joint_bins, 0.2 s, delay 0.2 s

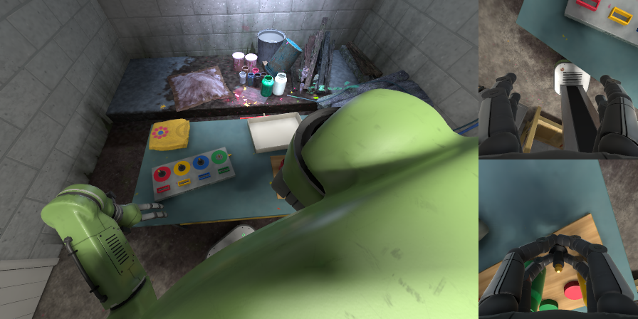R joints 83 29 31 24 149 101 -143, 145 -743 37, 0 0 -100, -88 -47 0, 0, tips 19 -7 143, 18 4 142, -18 14 145, -18 -14 145. L joints -4 -62 96 83 109 161 -158, 344 177 214, 0 0 -100, 0 -100 0, 126, tips 18 74 147, 18 -74 147, -18 -74 147, -18 74 147. Torso joints 790. Base. Head -37 60. Camera 83 -43 799, 39 -29 -87, -60 -80 0

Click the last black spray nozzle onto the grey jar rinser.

112 106 152 140 120 146 133 8 128 131 127 128 125 127 128 125 127 128 132 127 128 127 128 129 128 128 128 255 128 128 128 128 128 128 128 128 128 128 128 128 128 128 128 128 128 128
